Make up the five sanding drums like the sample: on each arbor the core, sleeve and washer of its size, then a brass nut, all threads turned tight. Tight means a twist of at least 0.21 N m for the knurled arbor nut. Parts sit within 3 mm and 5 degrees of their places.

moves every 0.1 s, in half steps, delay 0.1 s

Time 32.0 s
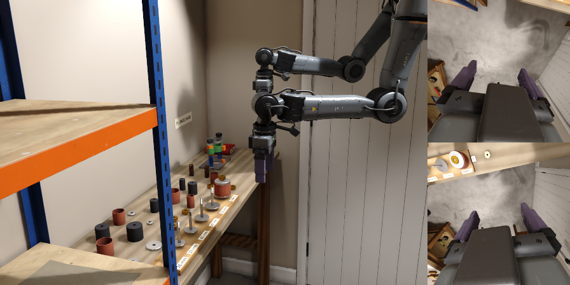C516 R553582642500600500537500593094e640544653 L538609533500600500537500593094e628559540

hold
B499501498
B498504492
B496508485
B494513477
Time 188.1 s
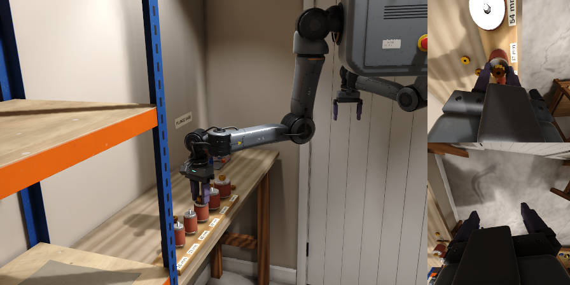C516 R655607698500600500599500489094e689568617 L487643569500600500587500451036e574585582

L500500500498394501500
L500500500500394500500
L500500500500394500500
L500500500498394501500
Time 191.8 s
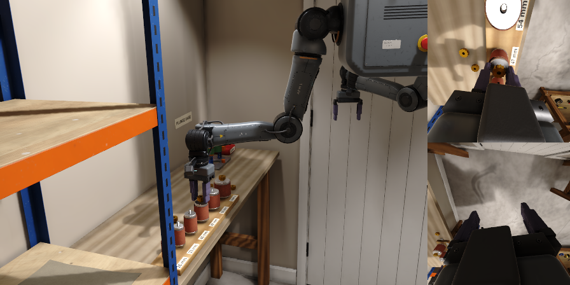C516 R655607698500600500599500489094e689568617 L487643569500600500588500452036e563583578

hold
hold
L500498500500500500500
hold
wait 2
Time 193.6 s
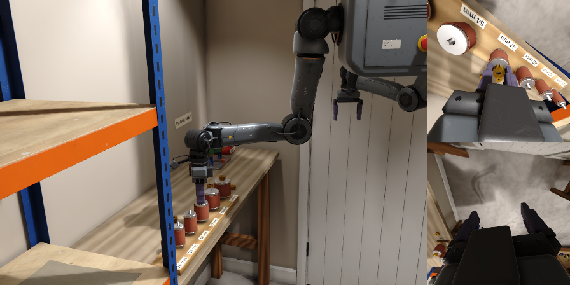C516 R655607698500600500599500489094e689568617 L487643569500600500493500400027e571584578

L501498498500606500500
L501498498500606500500
L499498498500604500500
L499498498500604500500
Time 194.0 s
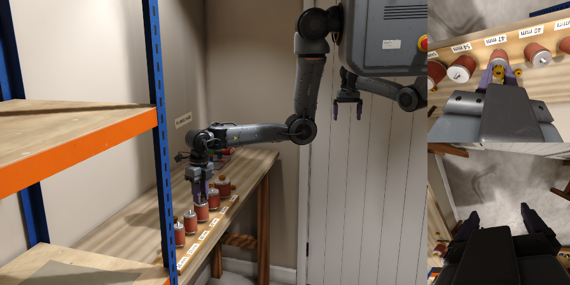C516 R655607698500600500599500489094e689568617 L487643569500600500423500436027e575585579

L499498496500606500500
L499498496500606500500
L499498496500604500500
L499498496500604500500
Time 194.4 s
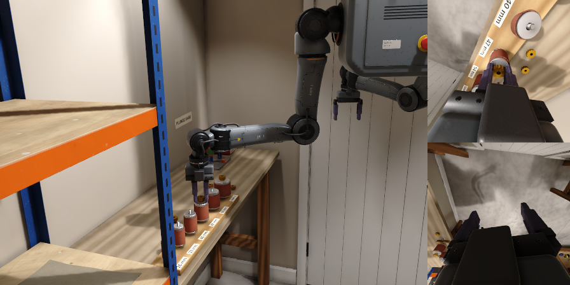C516 R655607698500600500599500489094e689568617 L487643569500600500401500511027e577585580

L497498497500606500500
L497498497500606500500
L497498497500606500500
L497498497500604500500
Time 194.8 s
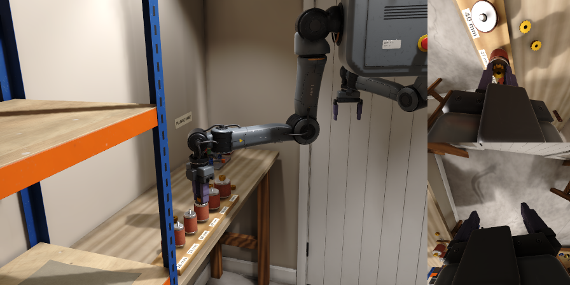C516 R655607698500600500599500489094e689568617 L487643569500600500447500585027e576585581

L497498497500604500500e482498501
L496498499501606502500
L496498499501606502500
L496498499500604500500
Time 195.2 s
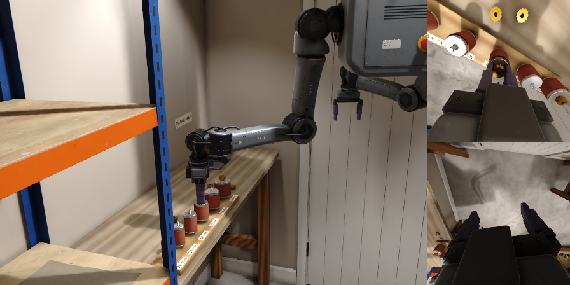C516 R655607698500600500599500489094e689568617 L487643569500600500515500599027e573585582

L496498499500604500500
L496498499500606500500
L496498501500606500500
L498498501502604499500
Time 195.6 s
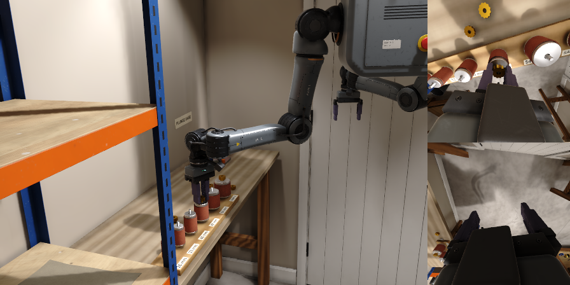C516 R655607698500600500599500489094e689568617 L487643569500600500582500558027e569584581

L498498501502604499500e483496498
L498498501500606500500e496498499
L498498501500606500500e499500502
L498498501500604500500e499500502
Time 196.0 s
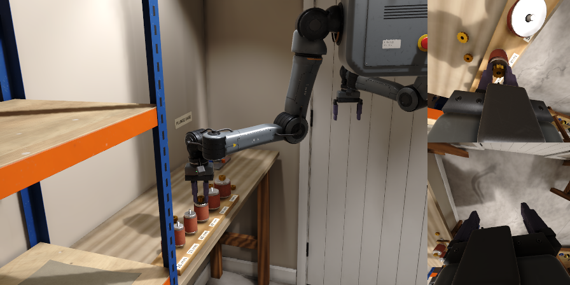C516 R655607698500600500599500489094e689568617 L487643569500600500598500481027e566583580

L500498500500604500500e501500502
L500498500502604499500e499500502
L500498500502604499500e501500504
L500498500500604500500e499500504
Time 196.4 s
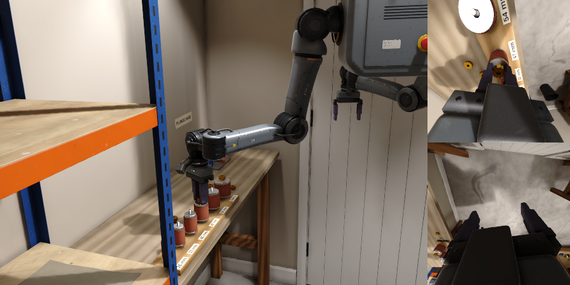C516 R655607698500600500599500489094e689568617 L487644569500600500555500416027e566583580

L500498500500604500500e499500504
L500498500500598500500
R500500500 L500498500500560500500
L501498498500520500500
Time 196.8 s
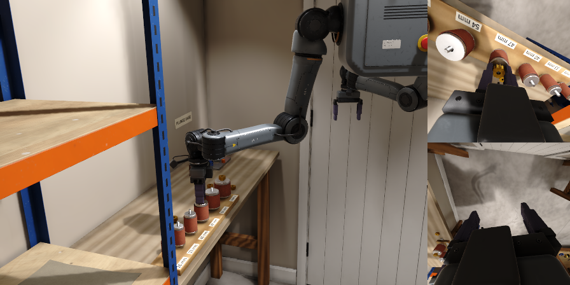C516 R655607698500600500599500489094e689568617 L487644569500600500479500402027e565583579

hold
hold
L501498498500500500510
hold
hold
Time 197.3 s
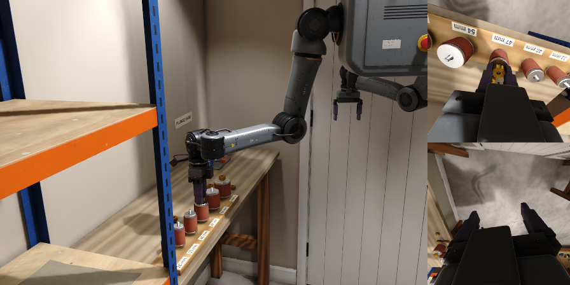C516 R655607698500600500599500489094e689568617 L487644569500600500470500405027e565583579

hold
L501500502
hold
L500500500500492500500
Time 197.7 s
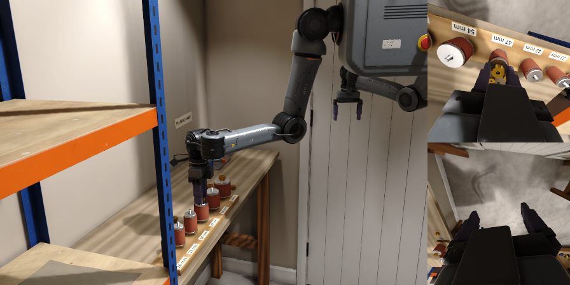C516 R655607698500600500599500489094e689568617 L487643569500600500470500404037e565583579

L500500500500452500500
L500500500500412500500
L500500500500396500500
L500500500500392500500
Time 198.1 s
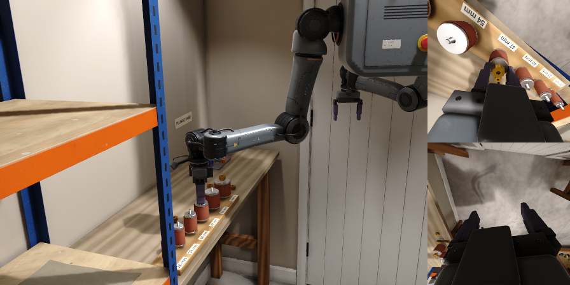C516 R655607698500600500599500489094e689568617 L487643569500600500516500401037e567584580

L500500500500392500500
L500500500500392500500
L501500502498394501500
L500500500498394501500
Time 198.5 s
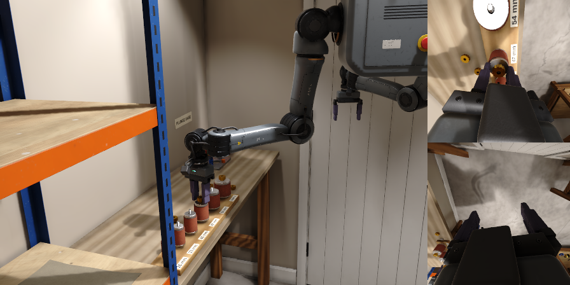C516 R655607698500600500599500489094e689568617 L487643569500600500584500446037e572584582

L502500499500392500500
L500500500500392500500
L500500500500394500500
L500500500498394501500
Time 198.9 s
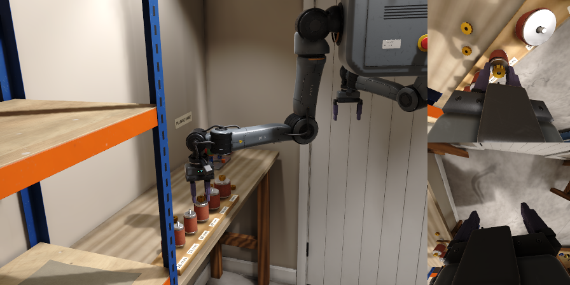C516 R655607698500600500599500489094e689568617 L487643569500600500597500526037e575585582

L500500500498392501500
L499500498500392500500
L499500498500392500500
L500500500500394500500
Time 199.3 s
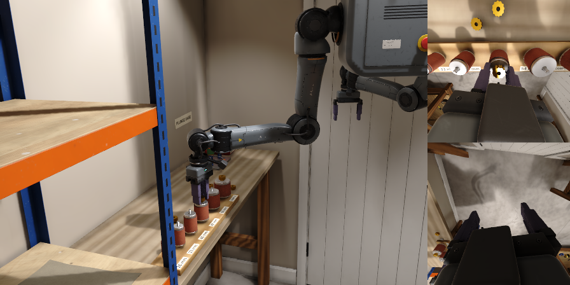C516 R655607698500600500599500489094e689568617 L487643569500600500545500589037e577585581

L500500500500394500500
L500500500500392500500
L500498500500392500500
L500498500499392498500
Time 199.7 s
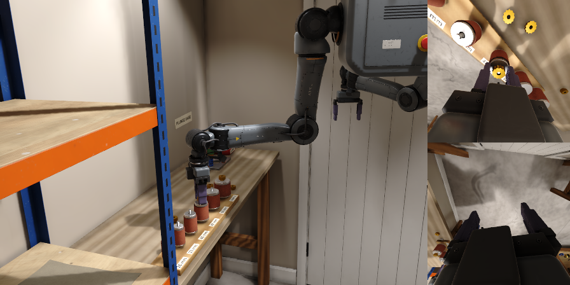C516 R655607698500600500599500489094e689568617 L487643569500600500464500593037e576585580

L500500500499394498500
L498500501500394500500
L500500500500392500500e472496497
L500500500500392500500
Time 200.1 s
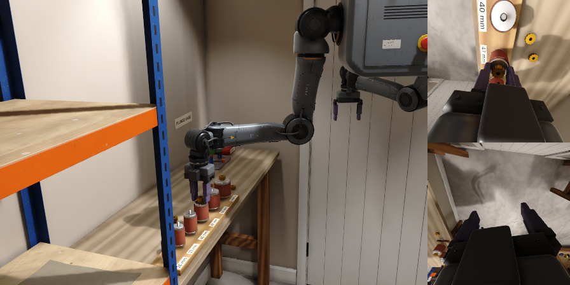C516 R655607698500600500599500489094e689568617 L487643569500600500407500537037e572584579

L500500500498392501500
L500500500499394498500e481496497
L499500498500394500500e489498497
L499500498500392500500e496500499
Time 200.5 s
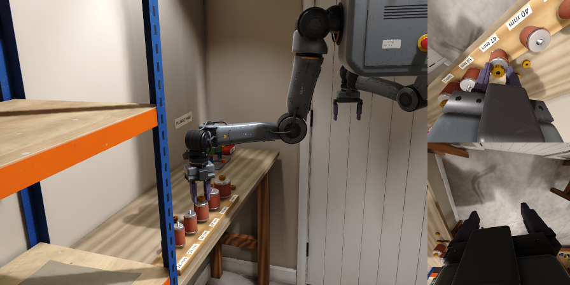C516 R655607698500600500599500489094e689568617 L487643569500600500410500456037e567583578

L501500502500392500500e501500498
L500500500500392500500e500498500
L500502500500392500500e501498502
L500500500500392500500e502500499
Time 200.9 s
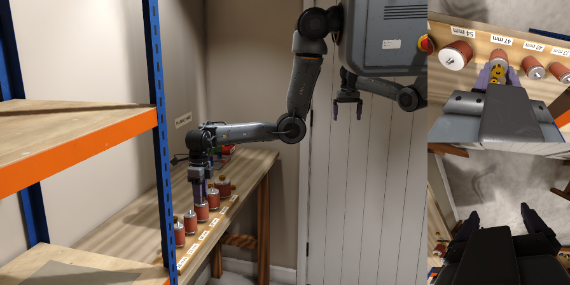C516 R655607698500600500599500489094e689568617 L487643569500600500473500404037e566583578

L502500499500392500500e501500498
L500500500500392500500e498498499
L500500500499392498500e491498498
L500500500500400500500e489496499
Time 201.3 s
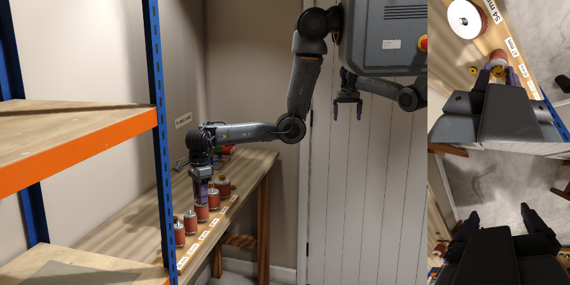C516 R655607698500600500599500489094e689568617 L487643569500600500553500415037e566583578

L500500500500438500500
hold
hold
L500500500500500500477
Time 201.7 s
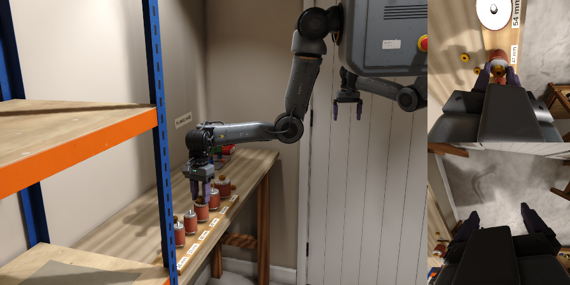C516 R655607698500600500599500489094e689568617 L487643569500600500581500441037e564583578

hold
hold
hold
hold
hold
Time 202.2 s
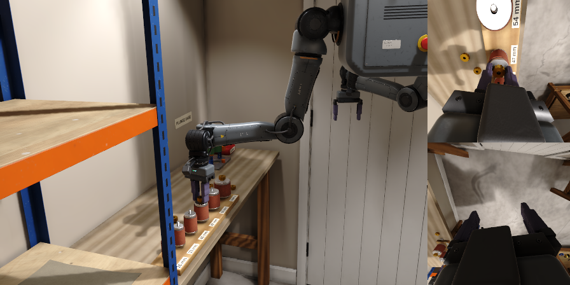C516 R655607698500600500599500489094e689568617 L487643569500600500581500441027e564583578

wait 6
L498502501
hold
hold
L498502501500546500500
L498502501500592500500
L498502501500606500500
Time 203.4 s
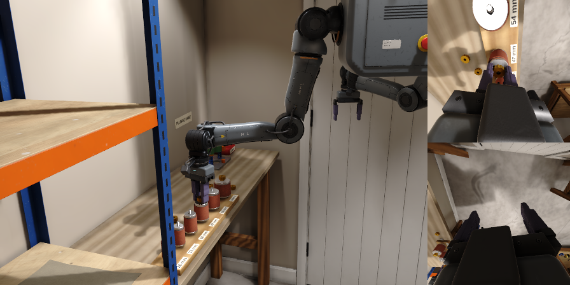C516 R655607698500600500599500489094e689568617 L487643569500600500564500423027e566584578

L498502501500608500500
L500502500500608500500
L500502500500608500500
L500502500500608500500
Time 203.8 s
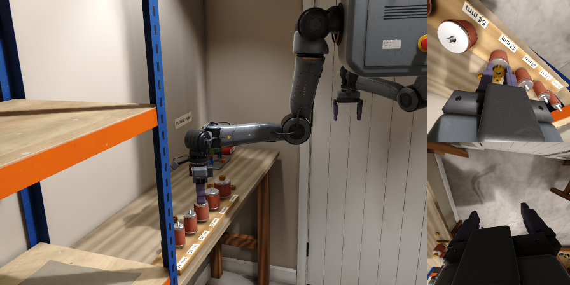C516 R655607698500600500599500489094e689568617 L487643569500600500498500400027e570584578

L500502500500608500500
L499502498500608500500
L499502498502608499500
L498502499502608499500
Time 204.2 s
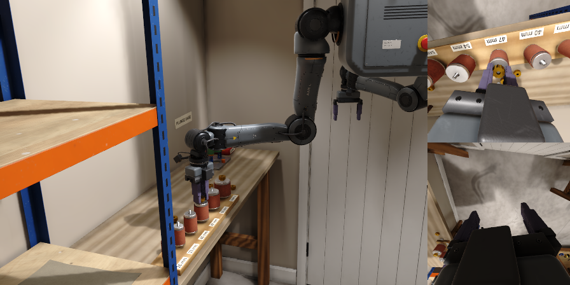C516 R655607698500600500599500489094e689568617 L487643569500600500425500433027e574585579

L498502499500608500500
L498502499500608500500
L498502499500608500500
L498502499500608500500
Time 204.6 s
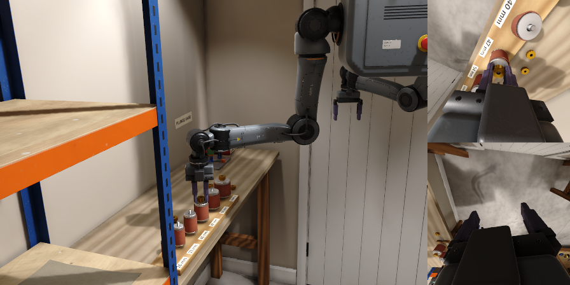C516 R655607698500600500599500489094e689568617 L487643569500600500400500509027e576585580

L498502499500608500500
L498502499500608500500
L498502499500608500500
L498502499500608500500e482498503
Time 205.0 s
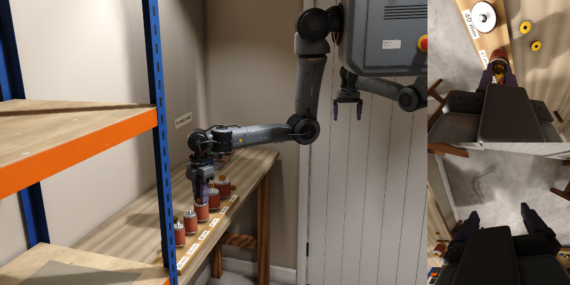C516 R655607698500600500599500489094e689568617 L487644569500600500440500580027e577585581

L498502499500608500500
L498502499500606500500
L498502499500606500500
L498502499500608500500
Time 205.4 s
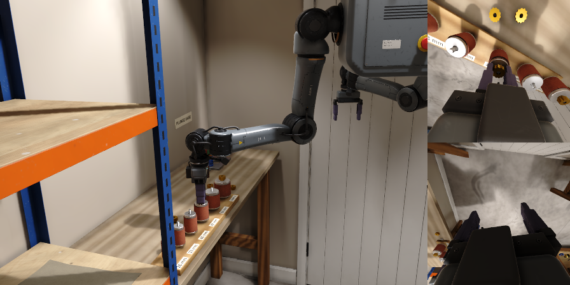C516 R655607698500600500599500489094e689568617 L487644569500600500527500596027e572585581

L498502501500608500500
L498502501500608500500
L498502501500608500500
L498502501499608498500e479496491
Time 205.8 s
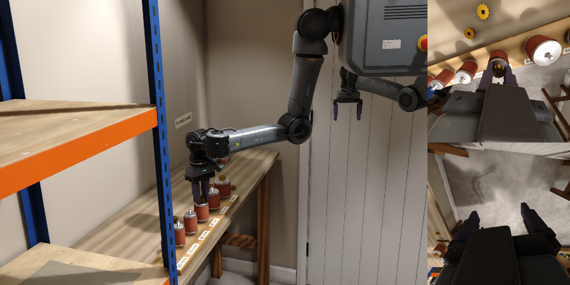C516 R655607698500600500599500489094e689568617 L487644569500600500584500555027e569584580

L498502501499608498500e488496493
L498502501500608500500e495498497
L498502501500608500500e499500498
L498502501500608500500e499500498
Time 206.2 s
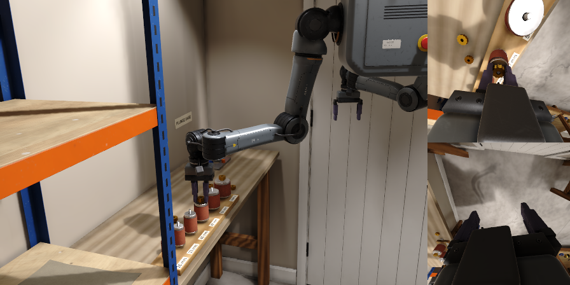C516 R655607698500600500599500489094e689568617 L487644569500600500597500476027e566583579

L498502501502608499500e499498498
L498502501500608500500e501500498
L500502500500608500500e499500496
L500502500500610500500e499500498
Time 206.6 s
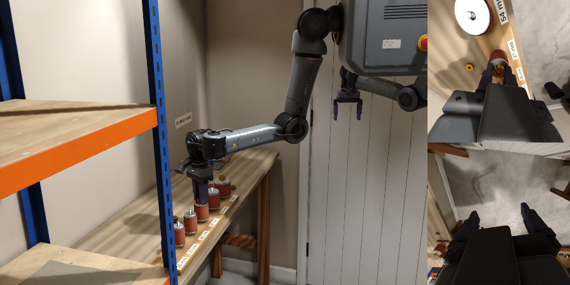C516 R655607698500600500599500489094e689568617 L487644569500600500549500413028e566583579

L500502500500602500500e498498499
L502500499500562500500
L502500499500522500500
hold
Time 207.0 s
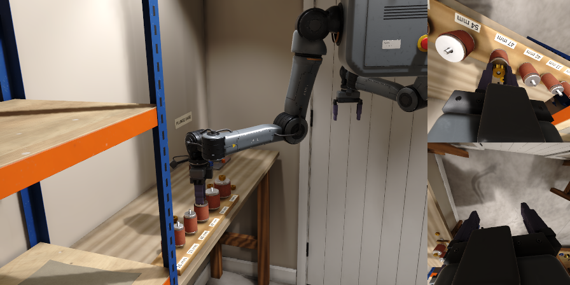C516 R655607698500600500599500489094e689568617 L487644569500600500483500401028e566584579

hold
L500500500500528500500e498498499
L500500500500550500500
L499500498500536500500
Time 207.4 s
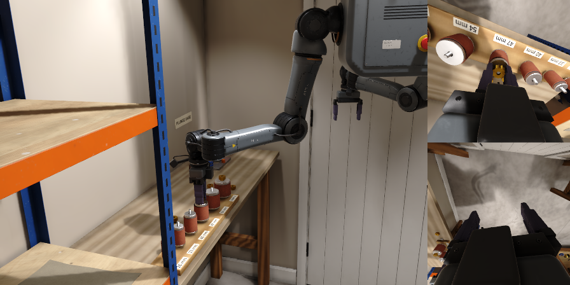C516 R655607698500600500599500489094e689568617 L487644569500600500473500404027e566583579

hold
hold
L499500498500502500515
hold
hold
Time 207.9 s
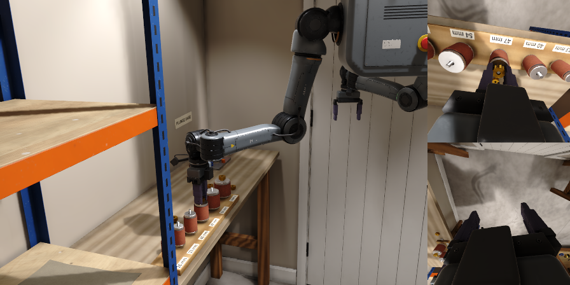C516 R655607698500600500599500489094e689568617 L487644569500600500458500409027e564583578

hold
hold
hold
L501496502500496500500
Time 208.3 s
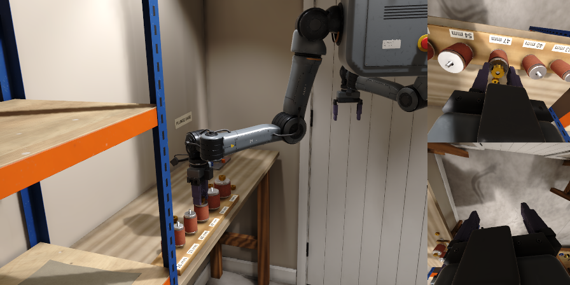C516 R655607698500600500599500489094e689568617 L487644569500600500458500409042e564583578

L501480502500478500500e505502536
L500466506500460500500e506500556
L503472528499448498500
L504486548499438498500
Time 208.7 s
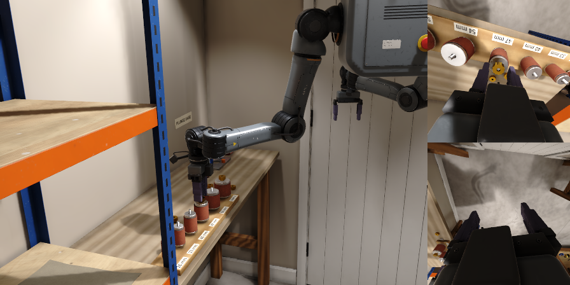C516 R655607698500600500599500489094e689568617 L487640569500600500473500404042e565583585

L507498573498420501500
L509500591498406501500
L509500597500400500500
L507500597500400500503
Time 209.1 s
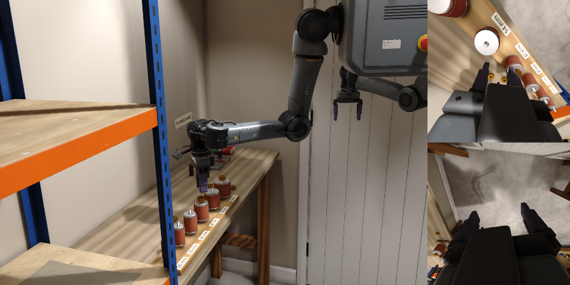C516 R655607698500600500599500489094e689568617 L488638584500600500532500405042e572584589

L508500595500398500500
L508500595501398502500
L507500597501400502500
L506500595500398500500
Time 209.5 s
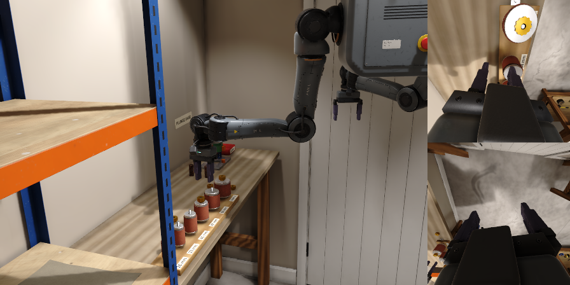C516 R655607698500600500599500489094e689568617 L490638606500600500590500456045e576585587

L506500595500398500500
L509500597500398500500
L509500597500398500500
L509500597500398500500
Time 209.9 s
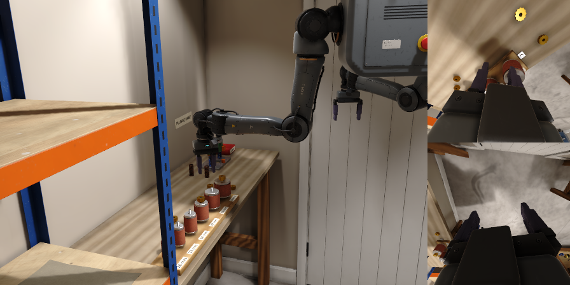C516 R655607698500600500599500489094e689568617 L492638628500600499595500532045e572584587

L506506594502400501500
L506520587502408501500
L507548564500440500500
L504572538500474500500
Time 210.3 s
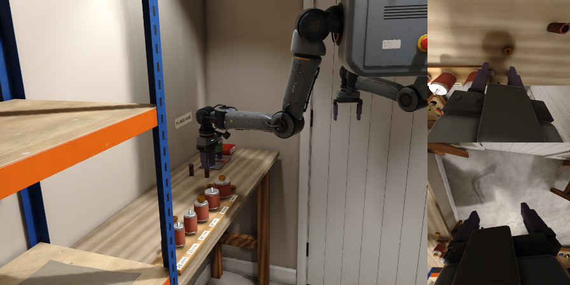C516 R655607698500600500599500489094e689568617 L494642651500600500542500591045e565582597

L502572516
L501556504
L500530500
hold
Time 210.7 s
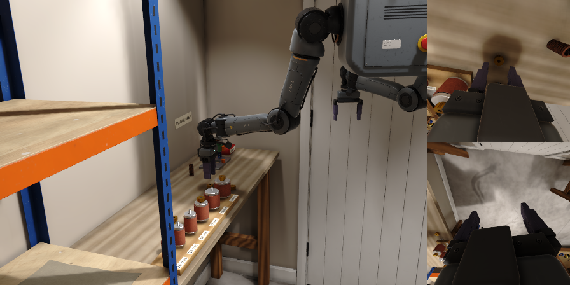C516 R655607698500600500599500489094e689568617 L494655654500600500536500593045e564581601

hold
hold
hold
hold
L500526500
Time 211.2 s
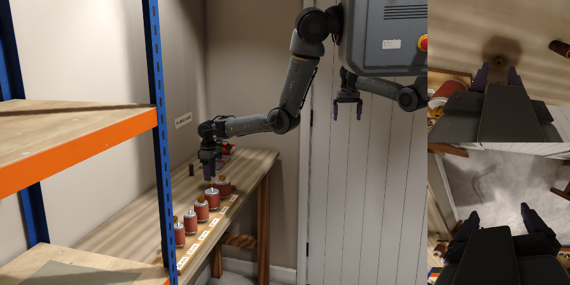C516 R655607698500600500599500489094e689568617 L494656654500600500537500593045e564581601

L498552501
L500552500
L500538500
L500522500
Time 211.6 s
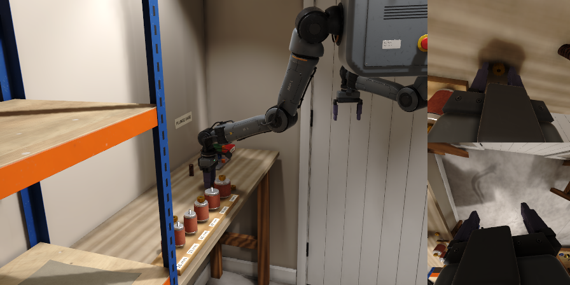C516 R655607698500600500599500489094e689568617 L494666654500600500537500593045e562579604

hold
hold
L500500500500500500470
hold
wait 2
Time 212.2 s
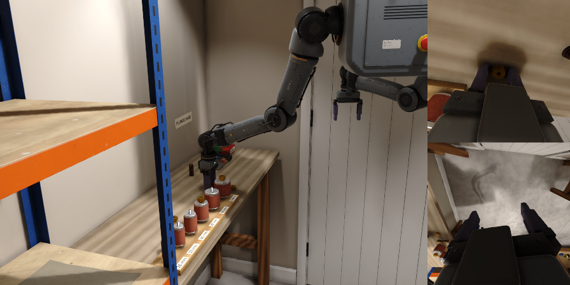C516 R655607698500600500599500489094e689568617 L494667654500600500537500593045e562579605

hold
hold
hold
hold
L500476500500488500500
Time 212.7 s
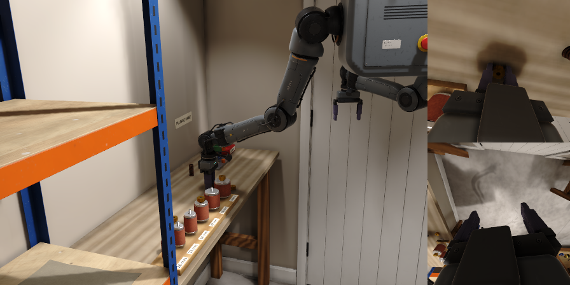C516 R655607698500600500599500489094e689568617 L494667654500600500537500593027e562579605

L499454498500472500500
L500450485500444500500
L501456471500416500500
L503462458498402499500
